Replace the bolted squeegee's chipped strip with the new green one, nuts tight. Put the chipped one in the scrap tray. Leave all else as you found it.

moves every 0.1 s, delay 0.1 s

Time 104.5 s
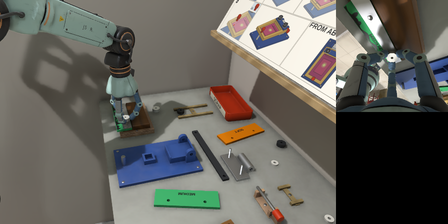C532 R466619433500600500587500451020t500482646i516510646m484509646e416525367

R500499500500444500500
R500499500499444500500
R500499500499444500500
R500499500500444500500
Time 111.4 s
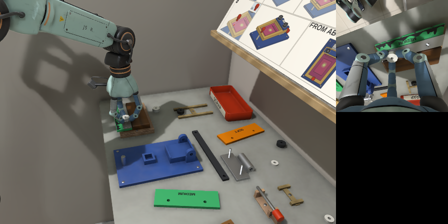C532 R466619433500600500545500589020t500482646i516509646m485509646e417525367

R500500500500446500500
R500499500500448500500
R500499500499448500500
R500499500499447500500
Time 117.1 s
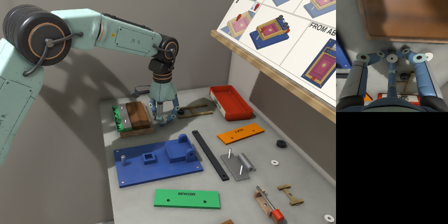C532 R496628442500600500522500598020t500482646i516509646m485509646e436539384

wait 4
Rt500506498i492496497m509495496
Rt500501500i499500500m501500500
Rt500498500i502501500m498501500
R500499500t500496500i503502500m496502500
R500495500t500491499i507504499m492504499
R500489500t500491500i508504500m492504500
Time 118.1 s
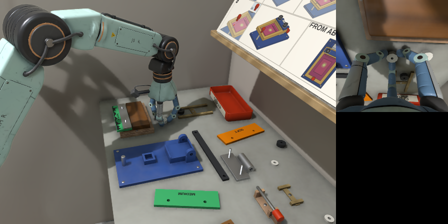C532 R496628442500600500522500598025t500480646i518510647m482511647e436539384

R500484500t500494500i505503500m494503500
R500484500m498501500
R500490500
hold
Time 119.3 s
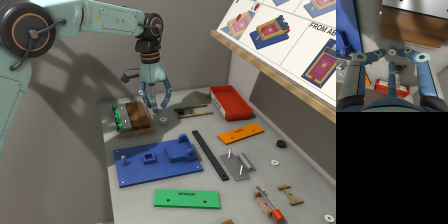C532 R489614441512599488504512599030t500477646i519511646m480512646e429534382

R466501497483472485500t500502499i498498499m502498499
R466501497484471485500t500506498i493496497m507496497
R468502496485472486500t500499501i501500501m500500501
R469502496486471487500t500503499i494497498m506497498
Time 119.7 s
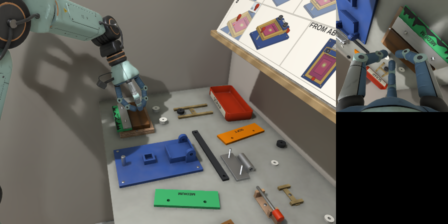C532 R475613440541588475469539587018t500481645i514508644m486508644e419529379

R469502496486470487500t500498501i501501501m499501501
R470502495487470487500t500498502i504503502m496503502
R471502495489470487500t500497502
R472502495489469487500i505503502
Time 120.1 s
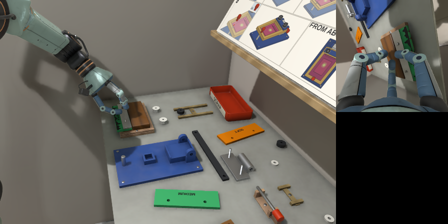C532 R462614439568572484446563555020t500480646i515509645m485509645e412525373

R475505495489470487500m498501501
R478509497489471487500
R484515500488472487500
R490520502487474487500
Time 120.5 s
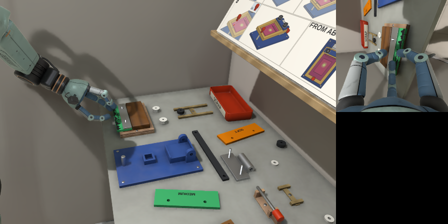C532 R451616438583556508444581517026t500479647i518511647m482510647e410523367

R496521503488479490500
R499518502491486493500
R501510501495493496500
hold
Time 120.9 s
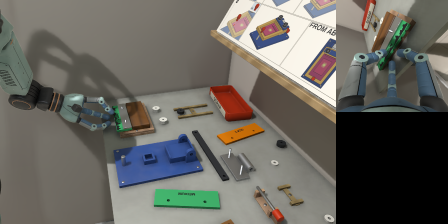C532 R450624439585547523455589488026t500479647i518511647m482510647e409525374

hold
hold
hold
R502502501
R505504502
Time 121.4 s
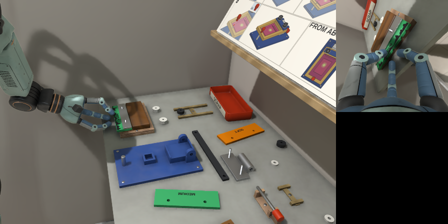C532 R450624439585547523455588488026t500479647i518511647m482510647e409525374

R507505502
R507504502
R506502502
R506500502
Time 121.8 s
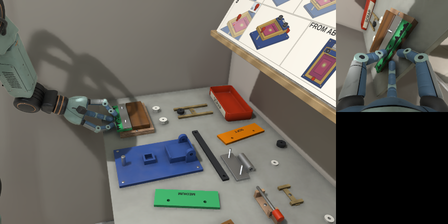C532 R453626440585547523455588488026t500479647i518511647m482510647e410525375

R504499501501499499500
R502498501501499497500
R500496500502500493500
R498494500503500489500
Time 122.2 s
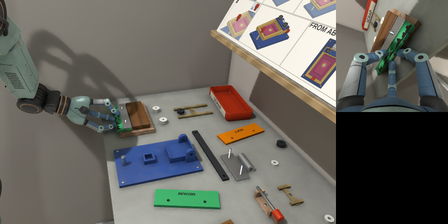C532 R455625441587544524458590488026t500479647i518512647m482511647e410526377

R498493500504500488500i500499500
R499494500504500489500
R502496501502500493500
R505498501501500496500
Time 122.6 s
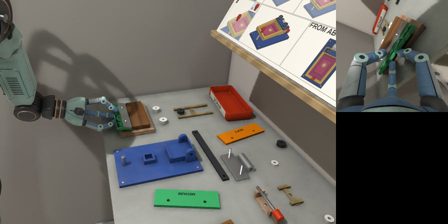C532 R454622441592528526473596493027t500479647i518512647m482511647e410528384

R506499501
R506500502i500498500
hold
R502500500m499498500
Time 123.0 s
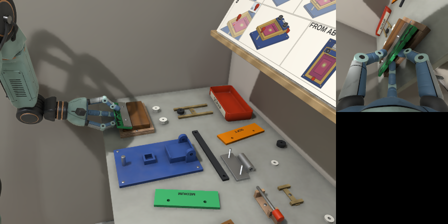C532 R456622441593526526475597493027t500479647i518512647m482511647e410529385

R501500500
Ri500498499m499498499
Rt500505500i496496500m500499500
Ri496497500
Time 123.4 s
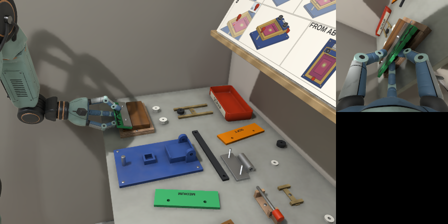C532 R457622441593526526475597493026t500479647i518511647m482510646e410529385

Rt500505500m500500501
R500501500501500498500t500505500i495497500m500500499
R500502500501500496500t500503498i494496497m506497497
R500503501502500494500t500510495i486491492m515492493
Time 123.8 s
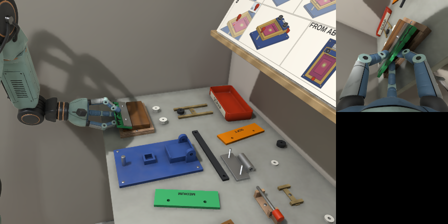C532 R457623441594523526478597494019t500486646i515510648m482510646e410530387

R500502501503500492500t500515492i479487487m521488489
R500502500503500489500t500515492i480487487m519488489
R499502499503500488500i485488489
R499502500504500488500
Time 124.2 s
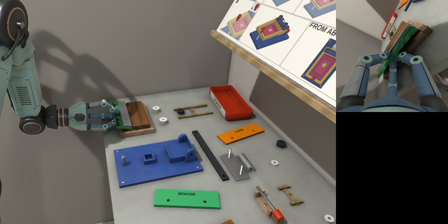C532 R457623441596507527493600498004t500489645i505507643m493507643e410536397

R500501500504500489500m512490492
R500499500502500492500
R500498500501500496500
hold
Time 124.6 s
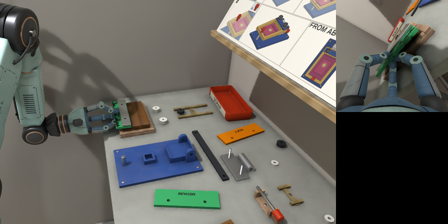C532 R457623441596495527505600501004t500489645i505507643m493507643e411541405

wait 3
Ri488488490
R500499500
R500498500
R500497500
R500497500
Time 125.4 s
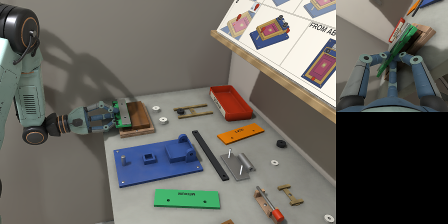C532 R457622441596495527505600502004t500489645i505507643m493507643e411541404

R500496500
R500495500i489487490m511489491
R500495500
R500495500
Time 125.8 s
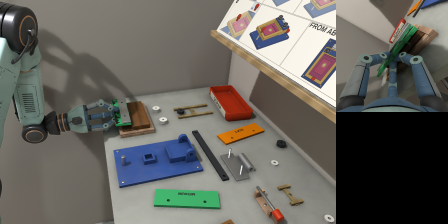C532 R457620441596495527505600502004t500488645i506507643m493507643e410539402

hold
hold
hold
R503499501499500502500
